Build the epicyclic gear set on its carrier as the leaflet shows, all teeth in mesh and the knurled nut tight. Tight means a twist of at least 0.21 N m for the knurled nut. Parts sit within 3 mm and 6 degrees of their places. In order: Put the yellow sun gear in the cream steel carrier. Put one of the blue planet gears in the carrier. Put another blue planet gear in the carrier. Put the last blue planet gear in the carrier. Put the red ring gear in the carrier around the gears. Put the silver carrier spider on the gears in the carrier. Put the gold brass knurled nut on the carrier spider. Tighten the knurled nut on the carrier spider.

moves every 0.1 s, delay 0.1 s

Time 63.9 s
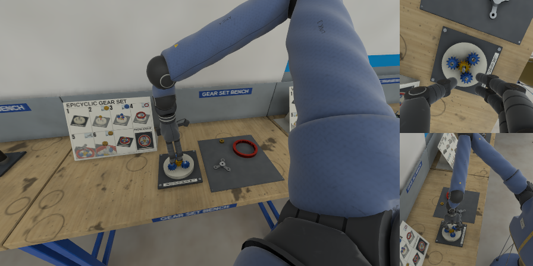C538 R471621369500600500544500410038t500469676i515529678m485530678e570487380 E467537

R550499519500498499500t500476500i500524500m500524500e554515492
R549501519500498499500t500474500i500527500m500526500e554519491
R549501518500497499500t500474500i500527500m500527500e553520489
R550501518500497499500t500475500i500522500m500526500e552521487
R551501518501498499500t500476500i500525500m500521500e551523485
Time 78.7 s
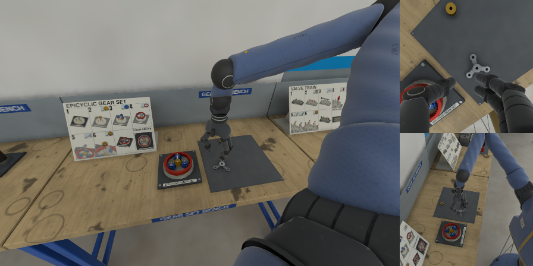C538 R518627376499600500583501445038t500467677i515528678m485528678e619502367 E467537

R515511499t500503500i500498500m500499500
R512508499t500509498i500496499m500496499
R509506499t500501500i500501500m500499500
R506503499t500500501m500502500
R503501499t500498501m500503501
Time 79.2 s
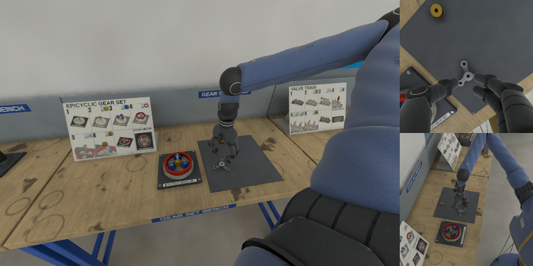C538 R526633377500600500583500444032t500471676i515526678m485525677e627510365 E467537

hold
hold
hold
hold
R499505499500504500500
R498512498500508500500
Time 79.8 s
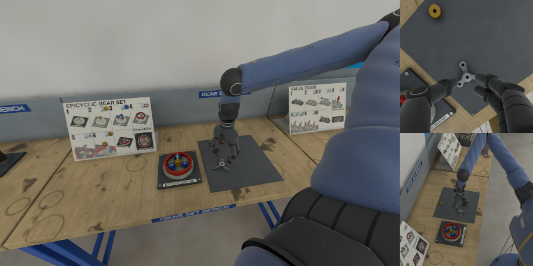C538 R526633377500600500583500444035t500470677i515527678m485528678e628511365 E467537

R498517498500508500500
R498518498501507500500
R499515499501504500500
R499511498
R500505498
